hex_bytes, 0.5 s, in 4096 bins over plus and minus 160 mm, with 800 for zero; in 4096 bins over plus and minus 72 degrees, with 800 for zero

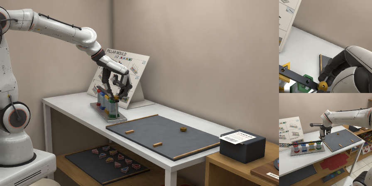R -107 422 1689, -1 100 0, 97 1 24, 19, tips 22 47 176, 34 87 178, 8 88 177, -15 61 79, -31 60 72. Base. Camera 1350, 0 24 97, 100 0 0

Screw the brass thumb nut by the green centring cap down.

8078087FD7FF808CCDF80800800800800800800800800800800800800800800800800800800
